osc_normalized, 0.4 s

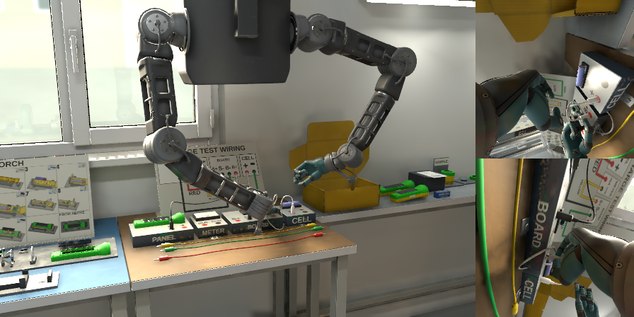R -55 165 62, -33 87 -36, -94 -33 6, 0, tips 17 43 105, 18 64 107, 7 45 63, -10 43 56. L -67 243 147, -4 -85 -52, 100 -4 -1, 13, tips 17 -27 107, 17 -66 108, 6 -43 74, -10 -40 66. Base. Camera 1320 -423 543, -93 30 -19, 31 95 -2

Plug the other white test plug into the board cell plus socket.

[0.013, 0.012, -0.041, -0.070, 0.067, 0.003, 1.00, 0.000, 0.000, 0.000, 0.000, 0.000, 0.000, 0.000, 0.000, 0.000, 0.000, 0.000, 0.000, 0.000, 0.000, 0.000, 0.000, 0.000, 0.000, 0.73, 0.000, 0.000, 0.000, 0.000, 0.000, 0.000, 0.000, 0.000, 0.000, 0.000, 0.000, 0.000, 0.000, 0.000, 0.000]
